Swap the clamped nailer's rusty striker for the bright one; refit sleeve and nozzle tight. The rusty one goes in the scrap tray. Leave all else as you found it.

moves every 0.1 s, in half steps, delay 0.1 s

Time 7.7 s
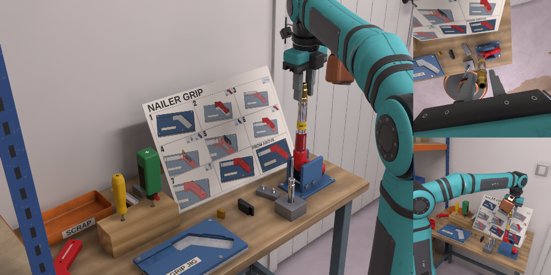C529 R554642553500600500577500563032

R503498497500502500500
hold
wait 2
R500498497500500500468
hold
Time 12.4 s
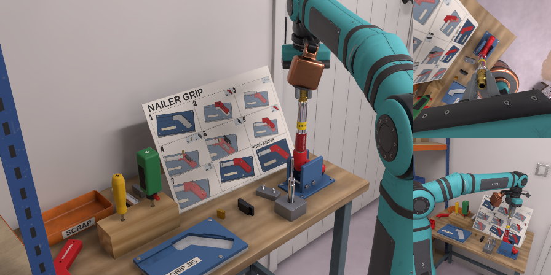C529 R554642552500600500600500495029

hold
hold
R500496498500508500500
R502496498500544500500
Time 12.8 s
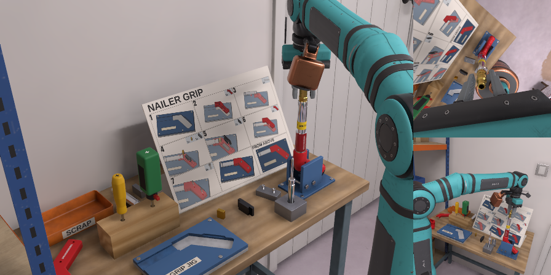C529 R555642553500600500600500494032

R502496498500588500500
R502498498500624500500
R500498498500642500500
R501498497500648500500
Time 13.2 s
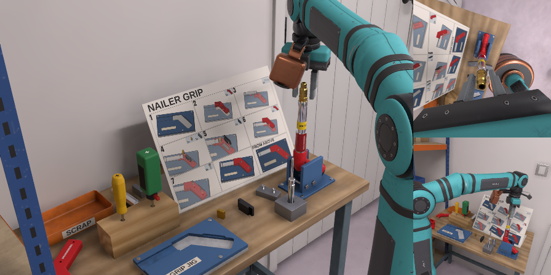C529 R555642553500600499583500444032

R501498497500650500500
R500496497500652500500
R499496497500652500500
R500498496500652500500
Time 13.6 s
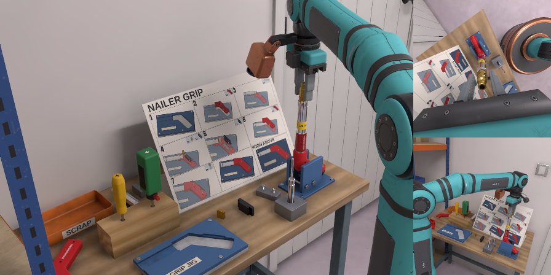C529 R555642553500600499518499402032

R501498496502652500500
R502498496502652500500
R501496498502652500500
R501496497500650500500
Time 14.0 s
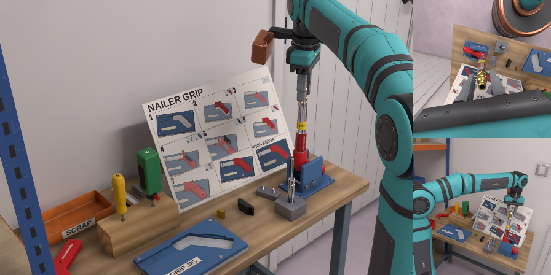C529 R555642553500600500441500419032

R500498497500650500500
R500498497500650500500
R499498497500652500500
R501498498501652498500
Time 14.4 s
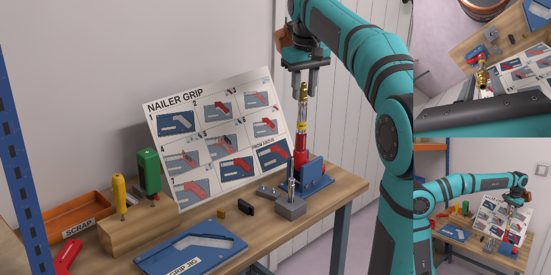C529 R555642553499600500400499496032

R500498498500652498500
R500498498500652498500
R499496498500652500500
R501496497500650500500
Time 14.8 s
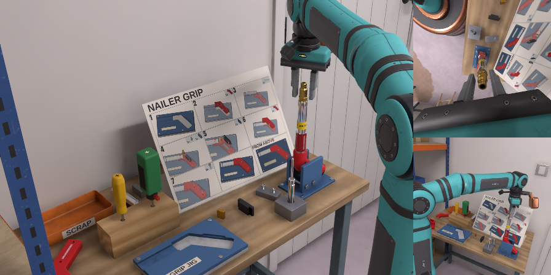C529 R555642553500600500422500562032

R500496497500650500500
R500498497500650500500
R499498497498652499500
R501498498498652499500
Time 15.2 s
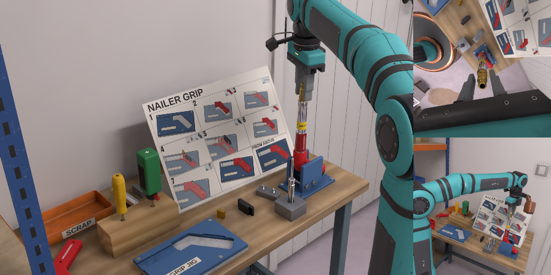C529 R554642553500600500490500600032

R500498498498644500500
R502498498500606500500
R501498497500562500500
hold
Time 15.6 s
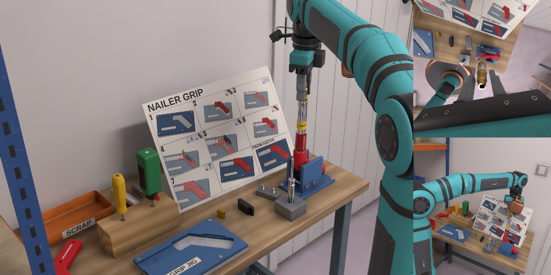C529 R555642553500600500551500586032

hold
hold
hold
R500496496500500500468
hold
